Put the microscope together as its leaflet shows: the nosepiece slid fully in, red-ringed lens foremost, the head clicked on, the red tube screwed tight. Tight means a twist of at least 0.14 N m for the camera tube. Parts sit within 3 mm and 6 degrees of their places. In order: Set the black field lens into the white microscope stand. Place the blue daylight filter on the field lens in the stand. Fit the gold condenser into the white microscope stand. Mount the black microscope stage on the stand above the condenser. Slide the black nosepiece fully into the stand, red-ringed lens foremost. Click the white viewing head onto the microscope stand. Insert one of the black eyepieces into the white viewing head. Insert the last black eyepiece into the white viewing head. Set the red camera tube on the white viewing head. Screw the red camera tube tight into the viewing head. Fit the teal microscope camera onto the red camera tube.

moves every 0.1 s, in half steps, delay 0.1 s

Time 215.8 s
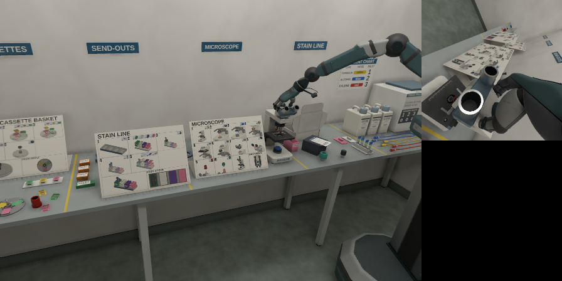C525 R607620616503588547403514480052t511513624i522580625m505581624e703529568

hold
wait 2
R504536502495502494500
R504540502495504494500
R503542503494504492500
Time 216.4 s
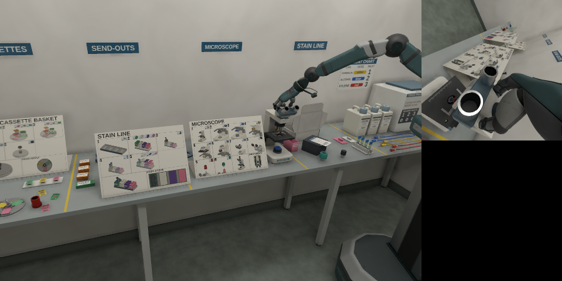C525 R607621616503589546403513482052t510513624i522579625m505580624e703529568

R504544505494504492500
hold
hold
hold
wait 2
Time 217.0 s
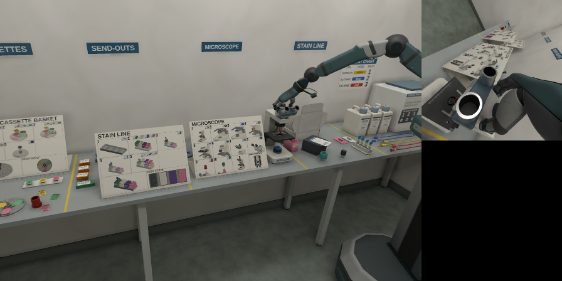C525 R607621616504589545402513483052t509512623i522578624m505580624e703529568

R505532503498498491500
R505522503501494492500
R505512503502494493500
R505502503503494495500
R505494503505494496500
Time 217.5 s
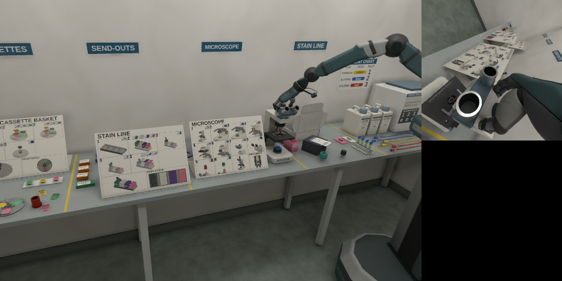C525 R607620616503588547403514481053t511512624i522579625m505580624e704528567

R507488502505494496500
R506488500503496497500
Rt505549483i499475495
hold
